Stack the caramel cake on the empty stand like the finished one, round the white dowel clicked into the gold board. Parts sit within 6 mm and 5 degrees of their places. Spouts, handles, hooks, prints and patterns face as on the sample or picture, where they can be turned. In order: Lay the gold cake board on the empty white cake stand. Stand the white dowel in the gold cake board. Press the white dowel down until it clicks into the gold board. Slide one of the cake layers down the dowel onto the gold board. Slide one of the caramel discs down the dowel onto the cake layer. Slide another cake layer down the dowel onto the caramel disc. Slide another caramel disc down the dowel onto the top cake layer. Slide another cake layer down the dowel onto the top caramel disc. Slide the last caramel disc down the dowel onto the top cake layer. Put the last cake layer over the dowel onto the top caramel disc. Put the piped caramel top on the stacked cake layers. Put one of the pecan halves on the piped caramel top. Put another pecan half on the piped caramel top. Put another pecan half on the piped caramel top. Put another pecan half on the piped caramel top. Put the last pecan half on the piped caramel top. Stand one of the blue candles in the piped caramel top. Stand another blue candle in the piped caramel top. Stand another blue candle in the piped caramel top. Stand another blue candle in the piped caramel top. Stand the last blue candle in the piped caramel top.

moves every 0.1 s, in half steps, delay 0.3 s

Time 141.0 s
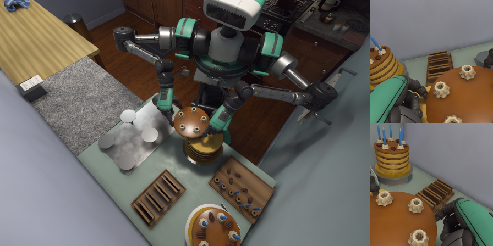C561 R497666345539590482459499409057t512498624i513596625m506544572r490540564l478539559e428635433 L530666331469594514543501590057t512503624i513406625m506456573r490460565l479461558e641638359

R526508487499506499500 L513506485
L501500499
hold
R504496499
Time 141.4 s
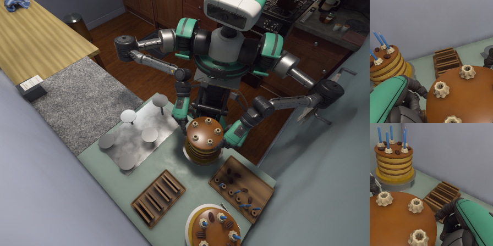C561 R509669337537590478451499413057t512498624i513596625m506544572r490540564l478539559e434633419 L540669320470594516552502586057t512503624i513406625m506456573r490460565l479461558e647639362

R506498497
R507502499500500500500 L497502506501502501500
R506506500 L497506506
R503512503 L497512506
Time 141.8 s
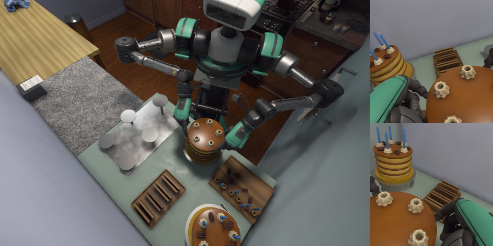C561 R509669337538590478450499413057t512498624i513596625m506544572r490540564l478539559e434633419 L541669320470594516552502586057t512503624i513406625m506456573r490460565l479461558e647639363

R500516503t502501500 L498516504t502500500
R493514507t501500500i501500500 L507514499t501500500i501500500
R487508509t500499500i500501500 L513506494t500501500i500499500
R484502509t499498500i499502500 L516500491i499498500
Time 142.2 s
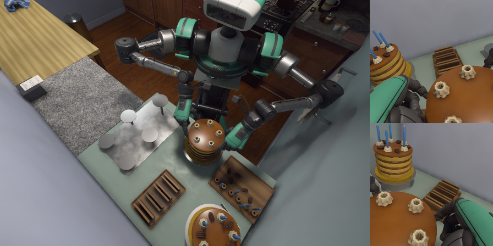C561 R510671338537590478450499413057t512498624i513596625m506544572r490540564l478539559e434634419 L541671320470594517552501585057t512503624i513406625m506456573r490460565l479461558e648641363

R487500506t500497500i500502500m500500501r500500501 L512500492t500502500i500496500m500500501r500500501l500500501
Rt501498500i501501500l500500501 L507500496t501500500
Rt502499501i502500500 Lt502500500
Rm500500501r500500501 Li501500500m500500501
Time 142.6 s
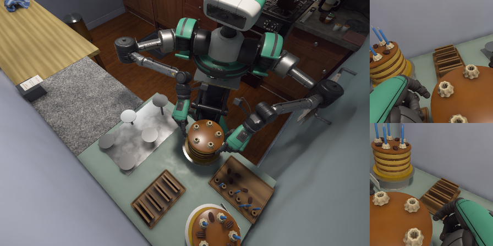C561 R507673339538590478450499413060t512496624i513598625m506544573r490540564l478539559e432635422 L543673319470594517552502585059t513504624i513404625m506456573r490460565l479461558e649641364

R499500501t502501500 L500498500
Rt501501500
R499498501 L500496500
R496488504 L504488499
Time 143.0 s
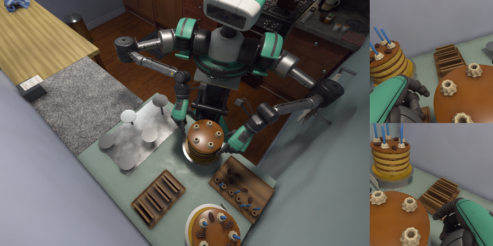C561 R507673339538590478450499413061t514495624i515598625m506544574r490540565l478539559e432636422 L544673319470594517552502585060t514504624i514402625m506456574r490460566l478461559e650641364

R490474507 L510478493
R477460516497500497500 L519478485499500499500
R465454527493496493500 L524490476497496494500t500498500i500504500
R451460539489492485500 L529528460495492488500t500492500i500510500
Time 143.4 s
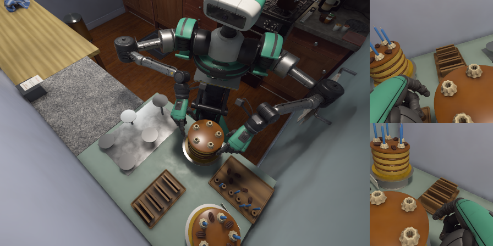C561 R506672340538590478450499413060t515495624i515598625m506544574r490540566l478539560e431635424 L544671318470594517552502585060t515504624i515402625m506456574r490460566l478461559e650641364

R444470545487490480500 L528568448492488485500t500488500i500513500
R444478545488490478500 L529590439494486484500t500489500i500513500
R448480541488490478500 L529592436492486483500t500489500i500513500e485516489
R451482539490490480500 L530594438491486484500t500489500i500506500e485514489
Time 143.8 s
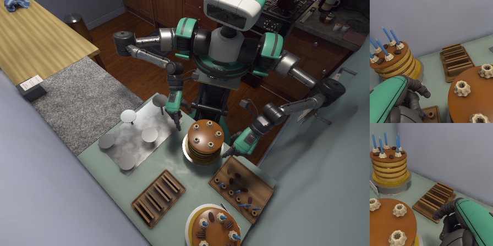C561 R498663346545586474453498412060t515495624i515598625m506544574r490540566l478539560e426636442 L550673312474596514549501587051t515499625i515409625m506456574r490460566l478461559e650642364

R451482539491490481500 L527594440491486484500i500505500
R454482539491490481500 L522592447494486484500i501508499m500500499
R456484535491490481500 L521582454494488484500t500502500i500502500m500500501
R465488527494492484500 L514566468495492488500t500499500i500502500m500500501
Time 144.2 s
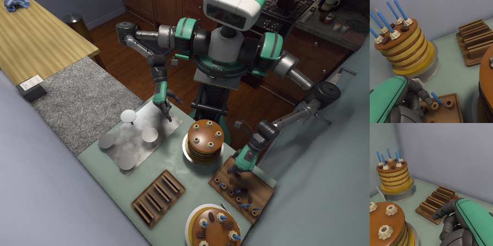C561 R488659354559576471459497409060t515495624i515598625m506544574r490540566l478539560e426639465 L556693298484599507541500591031t515485625i515422625m506456574r490460566l478461559e647646362

R476492519496496490500 L508546482496494493500i499497501m500500501
R490494509497498494500 L505522490
Li500499500
R500500500
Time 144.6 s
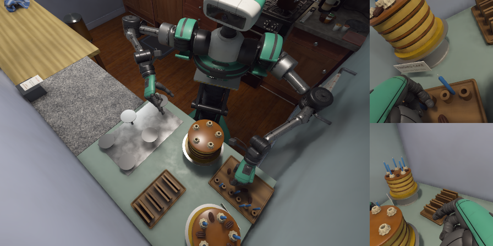C561 R480656361569566471464497407060t515495624i515598625m506544574r490540566l478539560e430640478 L560708290493600503534499594027t515484625i515426625m506456575r490460566l478461559e642650360

hold
L499500501
L499508501499498499500
L499520501499494499500
L500532500
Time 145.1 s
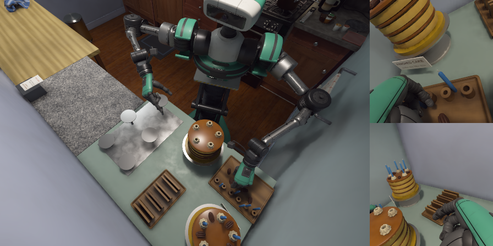C561 R479655361570565471464497407060t515495624i515598625m506544574r490540566l478539560e430640479 L561710289494600502533500594027t515482625i515425625m506456575r490460566l478461559e642650360

L501536499500496500500t500497500i500502500
L500528500t500494500i500508500
L500516500i500510500
Lt500495500i500505500
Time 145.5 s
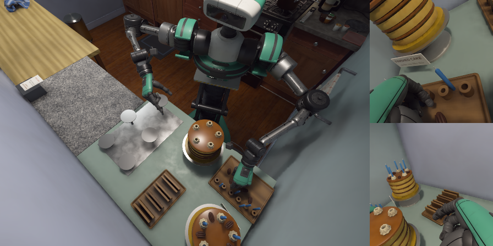C561 R479655361570565471464497407060t515495624i515598625m506544574r490540566l478539560e430640479 L561715289495600502530500595027t515482625i515425625m506456575r490460566l478461559e641653359

Lt500495500i500504500
Lt500496499i500504499m500500499
Lt501496499i501506499m500500497r500500498l500500498
L500504500t501494499i501508499r500500497
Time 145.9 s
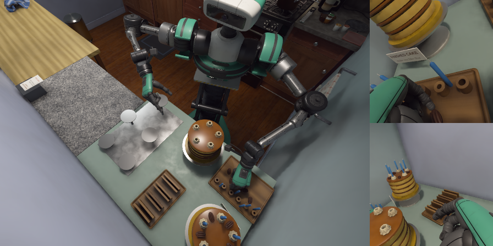C561 R479655362570565471464497407060t515495624i515598625m506544574r490540566l478539560e430640479 L561718289495600501529500596018t515476625i515431626m506456575r490460566l478461559e640654359

L500502500i501507499m500500497l501500497
L500498503t500494499m500500497r500500497
L500494503m500500497l501499498
L500490500e501488499
L499486499m500500498r500499498l500499498
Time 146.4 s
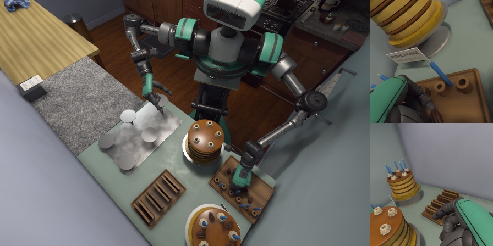C561 R479655362570565471464497407060t515495624i515598625m506544574r490540566l478539560e430640479 L561718289495600501529500596017t515476625i515432626m506456571r490460563l479461556e640654359

hold
hold
hold
L500492500
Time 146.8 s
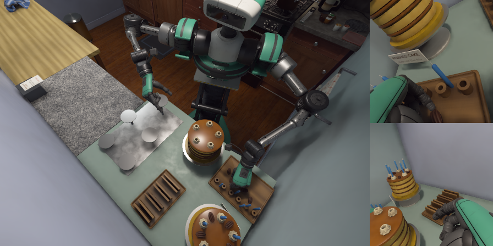C561 R479655361570565471464497407060t515495624i515598625m506544574r490540566l478539560e430640479 L561716289495600502529500596017t515476625i515433626m506456568r490459560l479459554e641652359

L501482501
L500468500500504503500
L499456501501508501500
L493442504501516501500
L485432508500524500500
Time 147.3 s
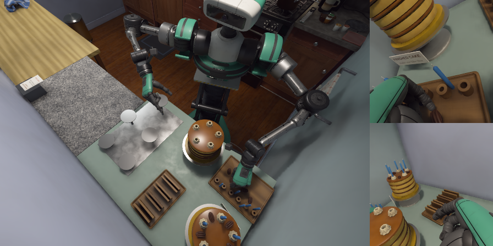C561 R479655361570565471464497407060t515495624i515598625m506544574r490540566l478539560e430640479 L561714289495600501530500595017t515476625i515433626m506456568r490459560l479459554e641651359

L477418516500530500500
L468408524500536500500
L460404531500538500500e492466494
L453404534500540500500e482464489
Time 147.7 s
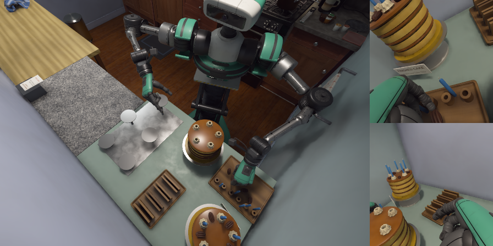C561 R479655361570565471464497407060t515495624i515598625m506544574r490540566l478539560e430640479 L559701290494600502542500591017t515476625i515433626m506456568r490459560l479459554e642647359

L447406540500540500500
L444412545501540501500
L441420548501540501500
L441428548501538499500
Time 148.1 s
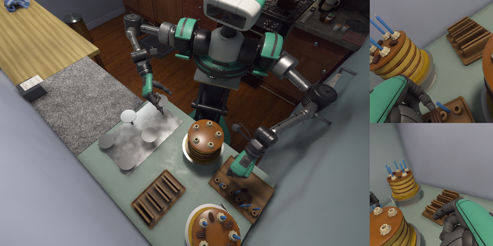C561 R479655362570565471464497407060t515495624i515598625m506544574r490540566l478539560e430640479 L550681297495600503565501576017t515476625i515433626m506456568r490459560l479459554e640640358

L441438551501538499500
L441448554501538501500
L439458555501538501500e460480488
L439468555500538500500e454482488
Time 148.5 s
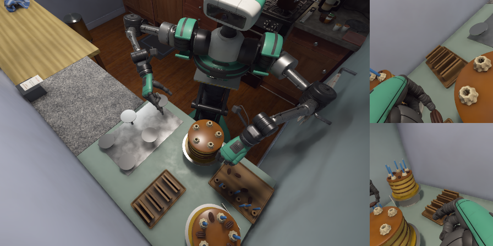C561 R479655361570565471464497407060t515495624i515598625m506544574r490540566l478539560e430640479 L538665307497600505584500554017t515476625i515433626m506456568r490459560l479459554e632636354

Re497508497 L439480555500538500500
L439496555500538500500
L444514551501540501500
L452524546501538501500
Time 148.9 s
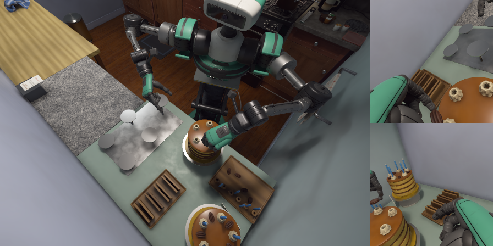C561 R479655361570565471464497407060t515495624i515598625m506544574r490540566l478539560e430640479 L525657318498600506596500529017t515476625i515433626m506456568r490459560l479459554e622633351

L466528534500528500500
L479522522500518500500
L491514511
hold
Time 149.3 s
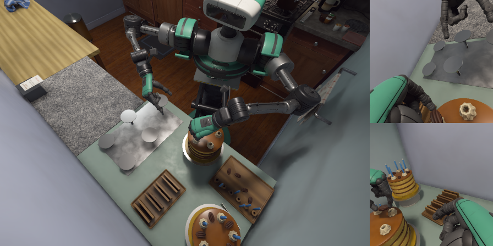C561 R479655361570565471464497407060t515495624i515598625m506544574r490540566l478539560e430641479 L514661328500600507600500502017t515476625i515433626m506456568r490459560l479459554e614636349

hold
hold
L500504500
L500510500
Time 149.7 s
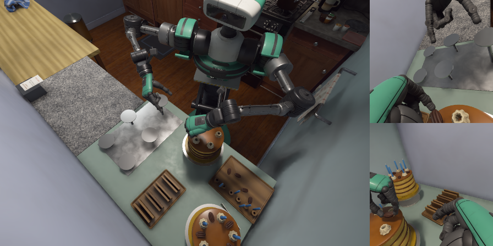C561 R479655361570565471464497407060t515495624i515598625m506544574r490540566l478539560e430641479 L512663330500600507600500497017t515476625i515433626m506456568r490459560l479459554e612637349

L500520500500498500500
L501524499t500496499i500505499r500499500
L501522499t500499500i500502500r500499500
L500514500t500501500i500499500r500501500
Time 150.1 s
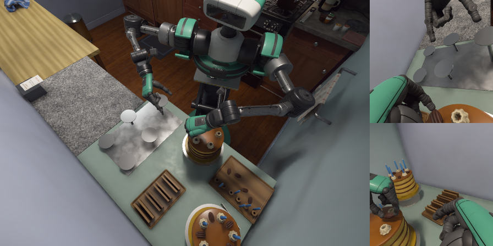C561 R479655361570565471464497407060t515495624i515598625m506544574r490540566l478539560e430641479 L512665330500600506600500497017t515476625i515433626m506456568r490459560l479459554e613638349

L500508500t500501500i500499500r500501500
Lt500502500i500498500
Lt500502500i500497500
Lt500505500i500494500m500500501r500500501l500500501
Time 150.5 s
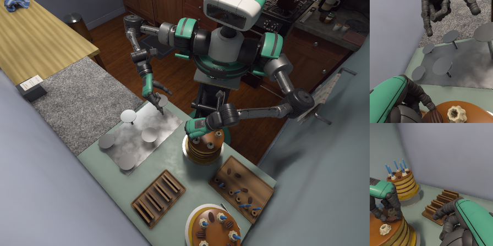C561 R479655361570565471464497407060t515495624i515598625m506544574r490540566l478539560e430641479 L512669330500600507600500498019t515478625i515431626m506456568r491460560l479459554e613640349

Li500494500m500501503r500500503l500501502
Lt500503500m500500505r500500504l500502503
Lm500500505l501502503
L500496500
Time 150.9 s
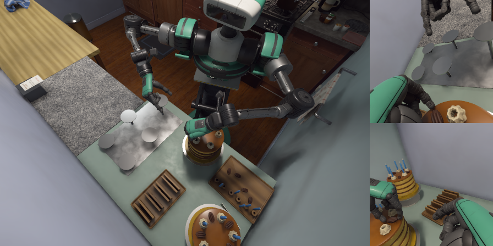C561 R479655361570565471464497407060t515495624i515598625m506544574r490540566l478539560e430641479 L512669330500600507600500498026t515482625i515426626m506457569r491460561l478460555e613640349

L500484500r499500502l500500502e497486500
L504472496500496500500
L514460482501488501500
L527460467503480500500r500500501l500499501
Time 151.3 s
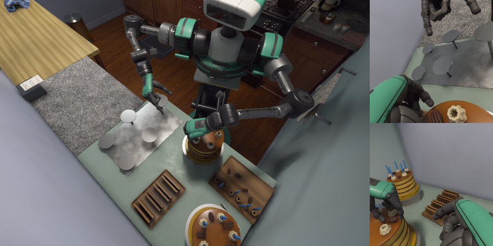C561 R479655361570565471464497407060t515495624i515598625m506544574r490540566l478539560e430641479 L512668330500600507600500498027t515483625i515424626m506457574r490460564l479462558e613639349

L543470453504470499500m500500501
L555486445506464500500t500499500
L562502441506460500500
L566516445506460500500e555500513
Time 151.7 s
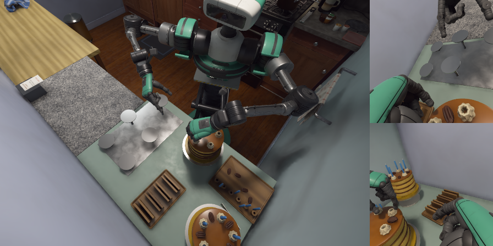C561 R479655362570565471464497407060t515495624i515598625m506544574r490540566l478539560e430641479 L517660324499600508599500511028t515483625i515424626m506457574r490460566l478461559e617636350

L568528450506460500500e557504516
L570538453504460502500e556510517
L567548458504460502500e556516520
L564558464504460502500
